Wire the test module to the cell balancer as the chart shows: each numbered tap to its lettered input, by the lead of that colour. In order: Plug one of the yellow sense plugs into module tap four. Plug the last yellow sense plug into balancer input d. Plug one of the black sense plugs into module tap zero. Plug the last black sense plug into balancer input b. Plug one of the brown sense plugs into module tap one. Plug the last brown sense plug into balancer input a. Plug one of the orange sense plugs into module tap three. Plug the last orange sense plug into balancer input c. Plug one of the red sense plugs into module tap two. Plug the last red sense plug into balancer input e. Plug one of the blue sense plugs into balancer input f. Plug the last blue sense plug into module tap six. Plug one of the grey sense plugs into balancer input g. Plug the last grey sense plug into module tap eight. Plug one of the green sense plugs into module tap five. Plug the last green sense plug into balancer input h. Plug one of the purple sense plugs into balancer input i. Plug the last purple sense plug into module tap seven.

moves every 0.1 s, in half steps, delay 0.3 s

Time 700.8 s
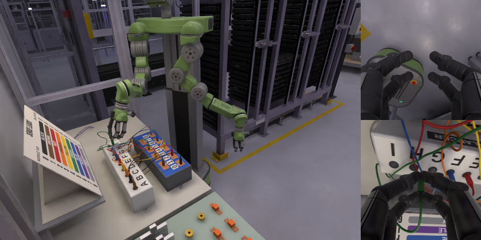C529 R406646474470591471571501430000t519494646i518505646m482507646r482491648e425613566 L584728547501600500495500400024t518520646i518480647m482480647r482520647e520626565

R482494510
R473496514
R469500514
R475514513
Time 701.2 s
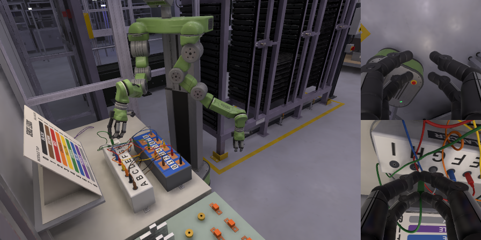C529 R404645475470591470571500430000t519494646i518505646m482507646r482491648e425613567 L584728547501600500495500400024t518520646i518480647m482480647r482520647e520626565

R484524509
R495530503
R503528501
R512518499
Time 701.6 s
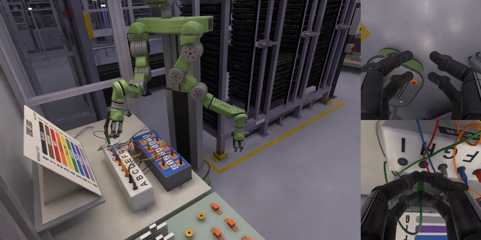C529 R400647477470591470571500430000t519494646i518505646m482507646r482491648e423615569 L584728547501600500495500400024t518520646i518480647m482480647r482520647e520626565

R517508496
R522502492
R523500491
R517498496
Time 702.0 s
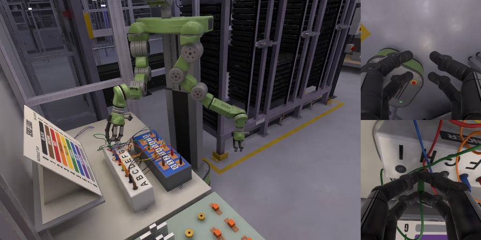C529 R401652476470591470571500430000t519494646i518505646m482507646r482491648e423617570 L584728547501600500495500400024t518520646i518480647m482480647r482520647e520626565

R504498502
R490498507
R482498510
R484500509
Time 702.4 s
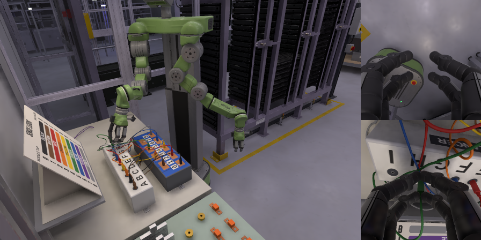C529 R405652475470591470571500430000t519494646i518505646m482507646r482491648e425616568 L584728547501600500495500400024t518520646i518480647m482480647r482520647e520626565

R490502507
R496506505
R498512504
R499516503
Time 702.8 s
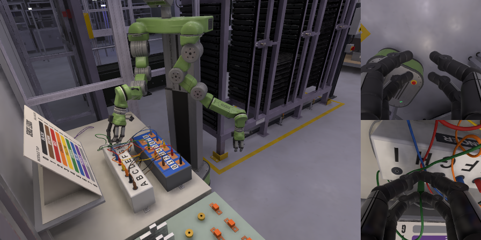C529 R402653476470591470571500430000t519494646i518505646m482507646r482491648e424617569 L584728547501600500495500400024t518520646i518480647m482480647r482520647e520626565

R498520504
hold
hold
hold
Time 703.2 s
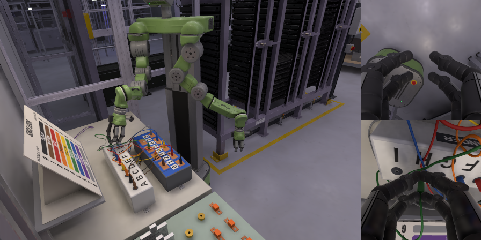C529 R402653476470590468571499430000t519494646i518505646m482507646r482491647e424617569 L584728547501600500495500400024t518520646i518480647m482480647r482520647e520626565

R497508502
R498496504t500509496i500487494m500487495r500516493
R497482502t500508496
R497470502t500509496i500486493m500486494r500517492
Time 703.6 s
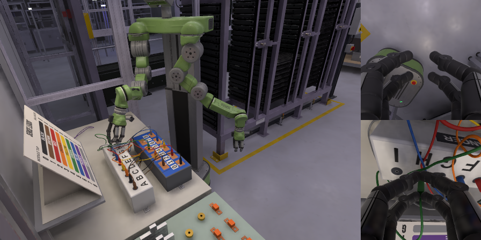C529 R402653476470590468571499430000t519494646i518505646m482507646r482491647e424617570 L584728547501600500495500400024t518520646i518480647m482480647r482520647e520626565

R499464503t500510496i500485493m500485493r500518492e498492489 Le500498500
R501468504
R499478503
Rt500510495i500485492m500484493r500518491
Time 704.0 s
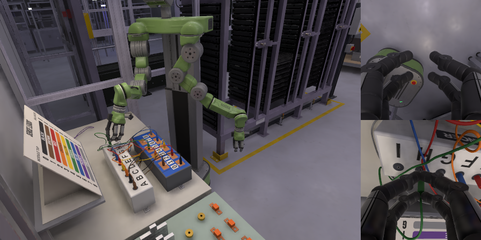C529 R402648476470591470571500430000t519494646i518505646m482507646r482491647e424616568 L584728546501600500495500400024t518520646i518480647m482480647r482520647e520626565

Ri500484492
hold
hold
hold
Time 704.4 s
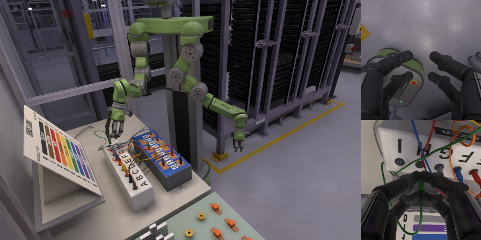C529 R402646476470591470571500430000t519494646i518505646m482507646r482491648e424615568 L584728547501600500495500400024t518520646i518480647m482480647r482520647e520626565

R499508506
R499520506
R499528506
R501526504
R501522504
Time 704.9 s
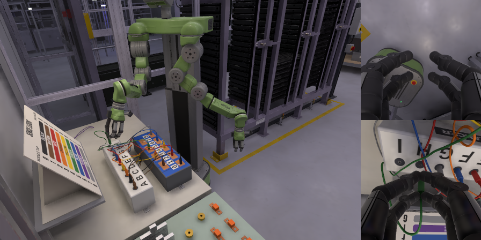C529 R402647476470591470571500430000t519494646i518505647m482507647r482491648e424616568 L584728547501600500495500400024t518520646i518480647m482480647r482520647e520626565

R499514503
R499510503
R499510503500500500500
R499512503
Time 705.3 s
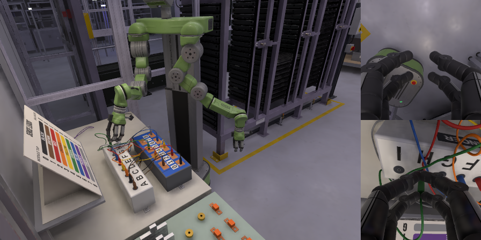C529 R402652477470591470571500430000t519494646i518505647m482507647r482491648e424618569 L584728547501600500495500400024t518520646i518480647m482480647r482520647e520626565

R499514503
hold
R498510504
hold
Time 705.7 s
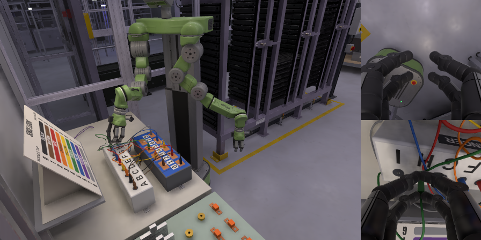C529 R402654476470590470571500429000t519494646i518505647m482507646r482491647e424618570 L584728547501600500495500400024t518520646i518480647m482480647r482520647e520626565

hold
hold
R499506503t500512494i500482491m500482491r500520490
R497508502t500515492i500478488m500477488r500524487
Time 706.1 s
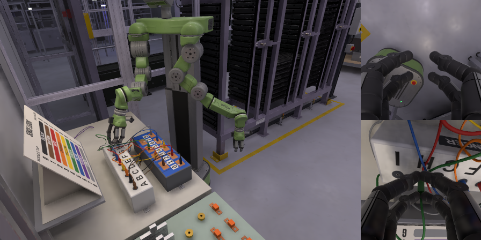C529 R402655476470590470571500430000t519494646i518505647m482507647r482491647e424619570 L584728547501600500495500400024t518520646i518480647m482480647r482520647e520626565

R496508501i500477487r500525487
R496510501t500515492m500477488r500525486
R497512502
R497516502
R498522504
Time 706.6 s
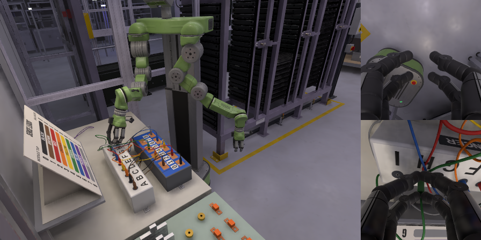C529 R402655476470590469571500430000t519495646i518505646m482507646r482492647e424619570 L584728547501600500495500400024t518520646i518480647m482480647r482520647e520626565

R498528504
R498534504
R495538503
R495532503m500477488
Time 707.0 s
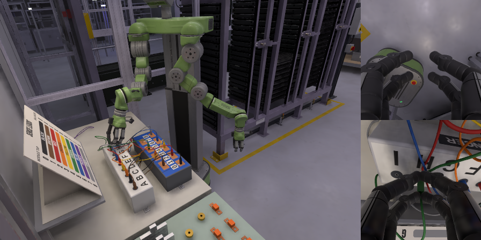C529 R402656476470590468571499430000t519495646i518505646m482507646r482492647e424619570 L584728547501600500495500400024t518520646i518480647m482480647r482520647e520626565

R495532503
hold
hold
R497520502t500513493i500480489m500479490r500523489
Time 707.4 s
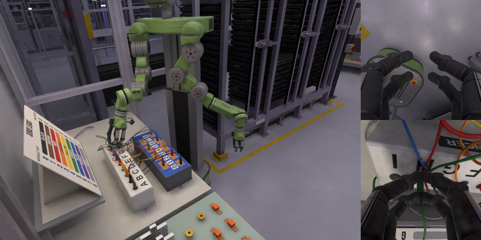C529 R402658476469589468571499429000t519495646i518505646m482507646r482491647e424620570 L584728547501600499495499400024t518520646i518480647m482480647r482520647e520626565

R498514504t500504497i500492495m500491495r500511495
R498506504t500493500i500506499m500504499r500498499
R498500504t500496500i500505500m500502500r500499500
R499486503t500492501i500510501m500508501r500493501
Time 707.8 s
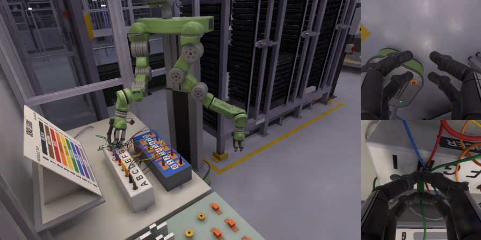C529 R402657476469590468571499430000t519494646i518505646m482508646r482491647e424620570 L584728547501600500495500400024t518520646i518480647m482480647r482520647e520626565

R501470504502502499500t500493501i500509502m500510502r500490501
R501448504503508493500i500507501m500508501r500492500
R497434502507518485500m500503500r500497500
R486426505510530476500
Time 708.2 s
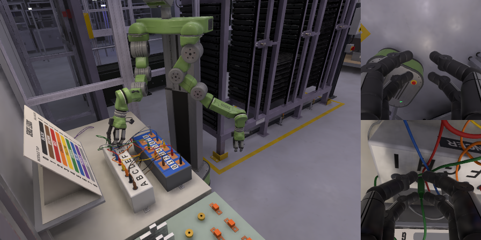C529 R402656476470590470571500429009t519487647i518512646m482513646r482488647e424619570 L584728546501600500495500400024t518520646i518480647m482480647r482520647e520626565

R477430509512540468500m500499500r500501500
R468438517511544463500m500499500
R462444522508544463500
R456452528505544462500
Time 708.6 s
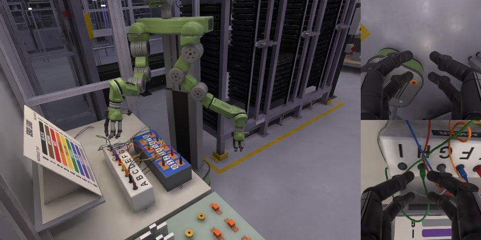C529 R401643477477595479559496419017t519483647i518517647m482518647r482482647e422610564 L584728547501600500495500400024t518520646i518480647m482480647r482520647e520626565

R454456532503544462500
R451464534500544461500
R448470534497544461500
R445480536494542463500
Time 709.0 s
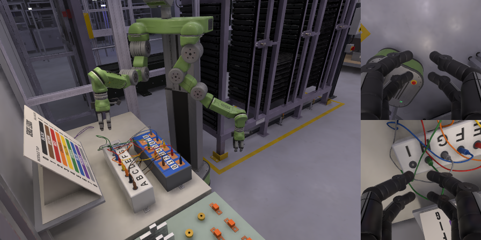C529 R392632482501599487524488404018t519483647i518517647m482517647r482483647e411593561 L584728547501600500495500400024t518520646i518480647m482480647r482520647e520626565

R441488538491542465500
R441502541489542466500
R440510539486542466500
R441518541484540470500
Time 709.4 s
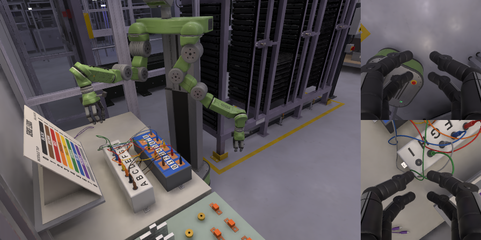C529 R383627488520596481494482402018t519483647i518517647m482517647r482483647e403588566 L584728547501600500495500400024t518520646i518480647m482480647r482520647e520626565

R439524542481538472500
R439532545480536475500
R440536546480536478500
R441540548480536478500
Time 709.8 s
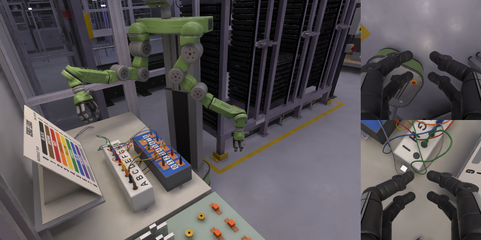C529 R371629495533587463460477411018t519483647i518517647m482517647r482483647e396592576 L584728547501600500495500400024t518520646i518480647m482480647r482520647e520626565

R440546551479534480500
R438552555479530483500
R439558559481526486500
R441566563486520490500
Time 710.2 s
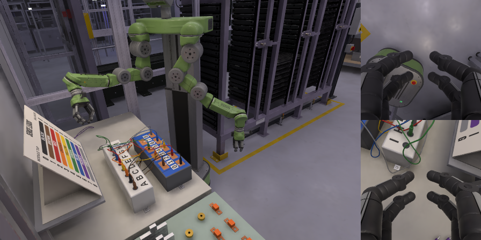C529 R356638506534572440433474431018t519483647i518517647m482517647r482483647e394603592 L584728547501600500495500400024t518520646i518480647m482480647r482520647e520626565

R444574563492514496500
R455576558
R467572547
R483556529500500500500
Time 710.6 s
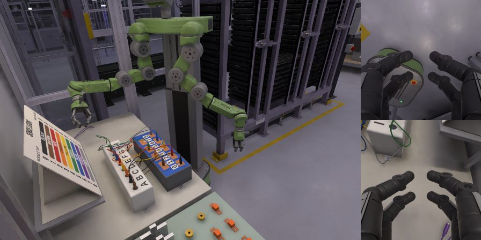C529 R344651518529563428421473444018t519483647i518517647m482517647r482483647e393611600 L584728547501600500495500400024t518520646i518480647m482480647r482520647e520626565

R495538511
R501516502
R503504501
hold
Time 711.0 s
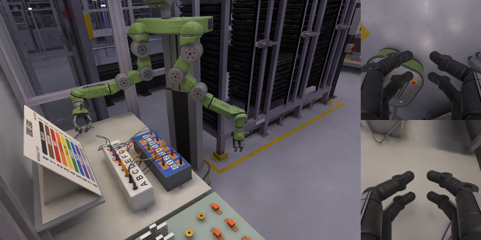C529 R339663524529562427421473445018t519483647i518517647m482517647r482483647e391614601 L584728547501600500495500400024t518520646i518480647m482480647r482520647e520626565

hold
hold
hold
B504500500
B515498500
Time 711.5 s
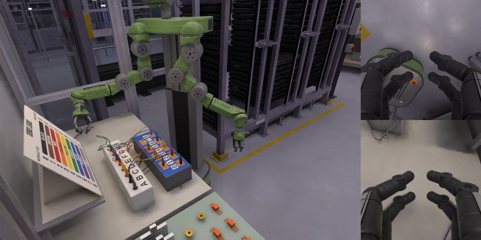C529 R339664524529563428421473445018t519483647i518517647m482517647r482483647e391615601 L584728547501600500495500400024t518520646i518480647m482480647r482520647e520626565

B529497501
B540496501
B543496501
B539496501
B527497501
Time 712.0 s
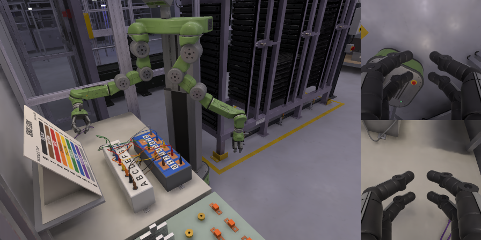C529 R336663519528562427421472445018t519483647i518517647m482517647r482483647e385615593 L580728542500600499495499400024t518520646i518480647m482480647r482520647e514626557

B512499500
hold
hold
hold
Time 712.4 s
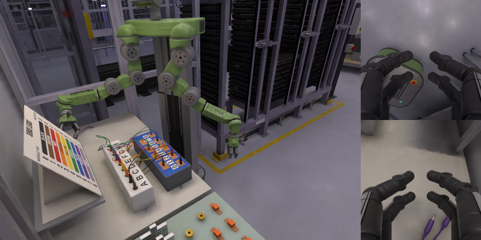C529 R325666504530563428421474445018t519483647i518517647m482517647r482483647e378615583 L570728528501600500495501400024t518520646i518480647m482480647r482520647e507626547

hold
hold
hold
hold
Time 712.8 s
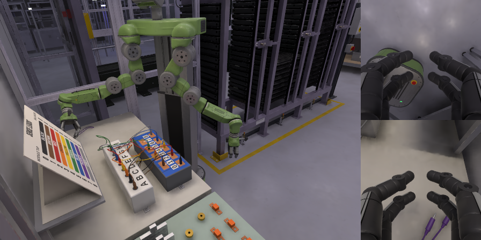C529 R328663507529562427421473445018t519483647i518517647m482517647r482483647e378615584 L572728530500600499496499400024t518520646i518480647m482480647r482520647e508626548

hold
R503496505
R493498505501504497500
R482500505500508493500
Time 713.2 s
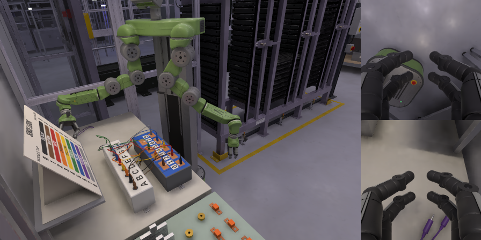C529 R326665505529563428421473445018t519483647i518517647m482517647r482483647e378615583 L571728529501600500496500400024t518520646i518480647m482480647r482520647e507626547

R466504511499516484500
R455508519497522478500
R446520527493528473500
R443532530492532471500e463514513 Le500498500
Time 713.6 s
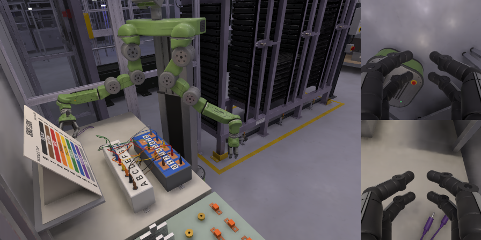C529 R325664506529562427419475447018t519483647i518517647m482517647r482483647e377615583 L571728530501600500496500400024t518520646i518480647m482480647r482520647e507626547

R447540529493530473500
R455540526494526477500
R468532520495516486500
R483522514497510495500
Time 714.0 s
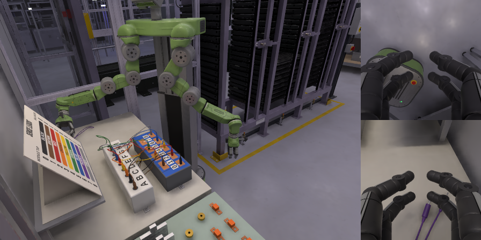C529 R314668511525554420407490464018t519483647i518517647m482517647r482483647e369615585 L571728529501600500496500400024t518520646i518480647m482480647r482520647e507626547

R493510507
hold
hold
hold
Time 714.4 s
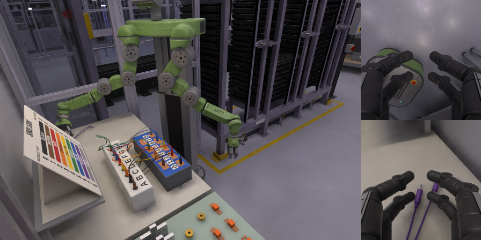C529 R306675515521548415403500476018t519483647i518517647m482517647r482483647e363617587 L571728529501600500496500400024t518520646i518480647m482480647r482520647e507626547

hold
hold
R502498499
hold
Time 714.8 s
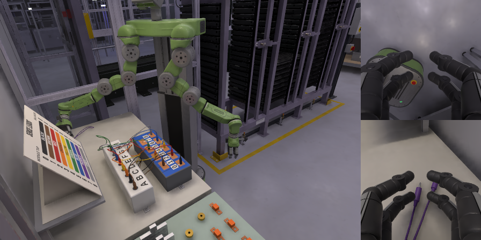C529 R306676515520548415403499477018t519483647i518517647m482517647r482483647e363617587 L571728529501600500496500400024t518520646i518480647m482480647r482520647e507626547

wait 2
R505498504499504498500t500501500i500499500m500499500r500501500
R508498504496510498500
R513498505494520499500
R517500507492526498500
